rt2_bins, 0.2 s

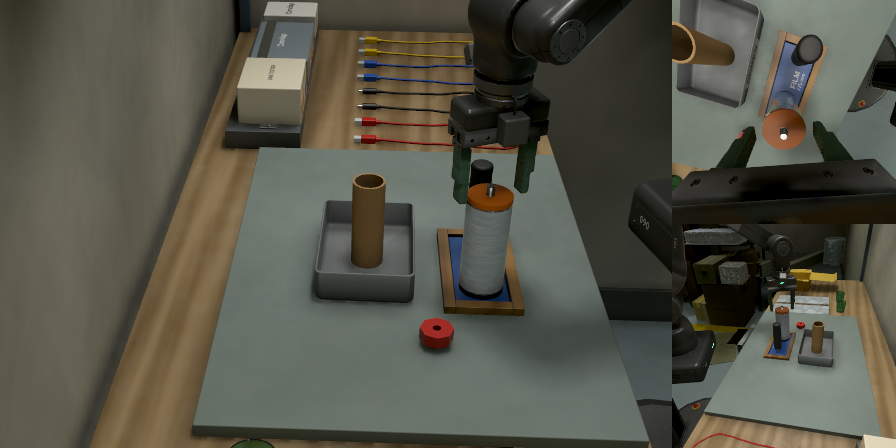R 483 56 178, 0 -1 -100, -99 -11 0, 74. Camera 914 1024 755, -20 -83 -52, -97 23 1

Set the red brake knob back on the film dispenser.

0 132 132 146 128 128 128 90
